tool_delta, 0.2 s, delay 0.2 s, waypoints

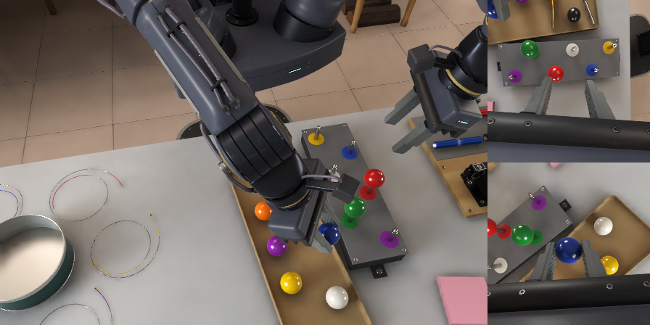R 126 555 283, 51 86 -7, -35 13 -93, 34. L 240 476 417, -36 93 9, -4 -11 99, 45. Camera 664, 0 80 60, 100 0 0

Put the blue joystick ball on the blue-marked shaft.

R506458494510529483466 L506498494497507464500
